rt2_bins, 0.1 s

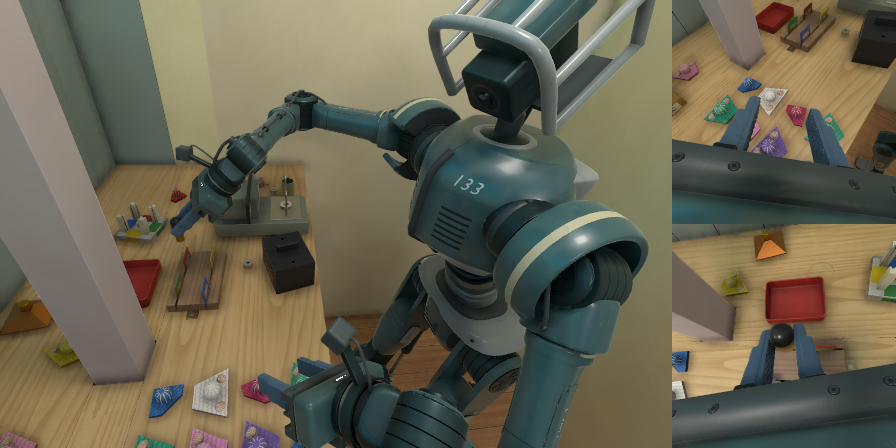R 586 -179 1096, 71 2 -70, 3 -100 1, 21. L 429 202 1115, 45 -71 -54, -89 -35 -28, 50. Base. Camera 466 447 1547, -26 -76 -60, -96 28 7

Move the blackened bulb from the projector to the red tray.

0 143 126 117 128 128 128 229 128 128 128 128 128 128 138 128 128 128
